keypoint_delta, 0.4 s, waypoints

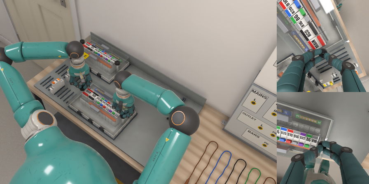R -10 1014 633, 1 100 0, 95 -1 -30, 0, tips 0 -8 144, 12 6 146, -12 7 145. L -212 1014 782, 0 100 0, -95 0 -32, 4, tips 0 11 146, 12 -11 147, -12 -10 147. Base. Camera 1126, 4 80 60, 100 -6 0

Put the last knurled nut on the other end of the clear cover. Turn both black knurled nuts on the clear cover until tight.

R499497501494500489504500513t500498501i500503501m500501500 L500498501503499485494499514t500500500i500500501m500500500 B500500500
